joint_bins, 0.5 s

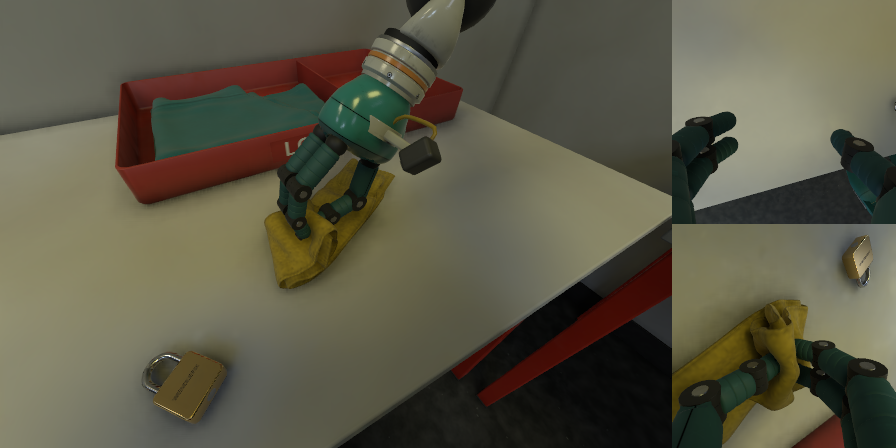R joints 90 75 -119 123 101 -14 -36, 349 -165 840, 10 57 -81, 13 80 58, 2, tips 0 -9 143, 12 11 145, -12 10 145. L joints 60 64 -38 118 82 -97 119, 425 219 988, 15 -10 -98, -52 -85 1, 78, tips 0 48 146, 12 -47 147, -12 -47 147. Torso joints 487. Base. Head -40 45. Camera 171 -52 1046, 54 -46 -71, -64 -77 0

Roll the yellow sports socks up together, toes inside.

150 108 128 134 65 77 219 7 128 118 133 128 136 131 128 136 132 128 128 128 128 128 128 128 159 128 128 128 128 128 128 128 128 128 128 128 128 128 128 128
